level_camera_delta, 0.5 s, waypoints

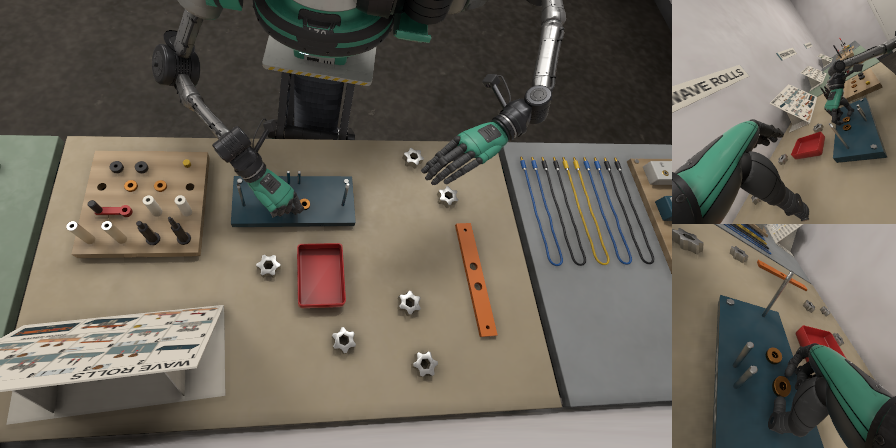R -49 900 437, 6 100 -1, 82 -6 -57, 20, tips 17 22 107, 18 70 108, 6 44 64, -10 43 56, -22 41 51. L 299 709 453, -42 87 -27, 73 50 46, 96, tips 15 12 123, 21 -106 124, 4 -106 125, -13 -107 122, -28 -104 102. Base. Camera 924, 9 91 40, 100 -9 0

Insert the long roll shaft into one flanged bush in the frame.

R499464500500500500502t499499500i499502500m500499510r500496508l500498506 L500500500t500500500 B500500500
